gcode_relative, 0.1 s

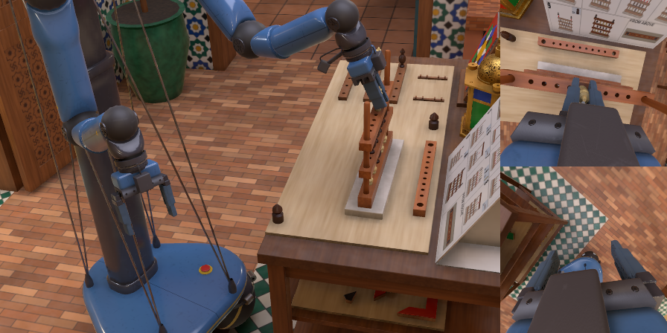R 417 -358 968, 27 -11 -96, -39 -92 0, 94. L 721 144 1082, 38 11 -92, 26 -96 0, 17. Base. Camera 1334 -1190 1890, -50 66 -55, 83 56 -8

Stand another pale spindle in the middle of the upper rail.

T2 G91 G1 X0.0 Y0.0 Z0.0 A0.0 B0.0 C0.0 S29.1
